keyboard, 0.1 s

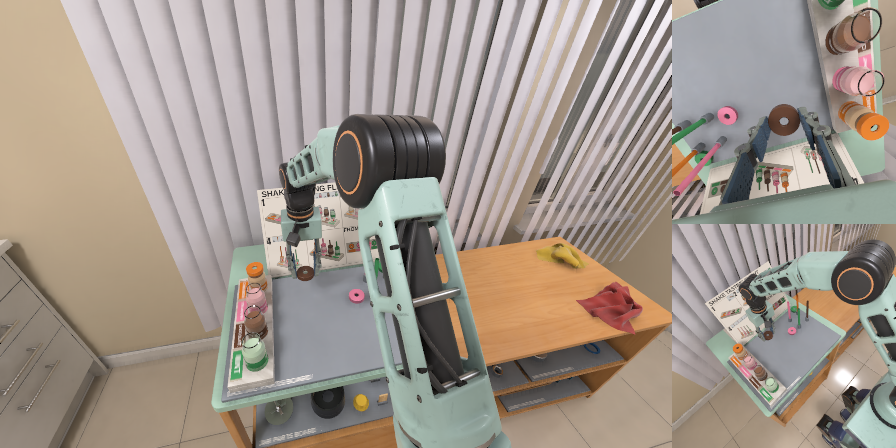R -86 540 566, 0 100 1, -99 0 -16, 48. Base. Camera 699, 0 57 82, 100 0 0

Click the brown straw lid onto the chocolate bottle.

> a17 r4 s16 x11
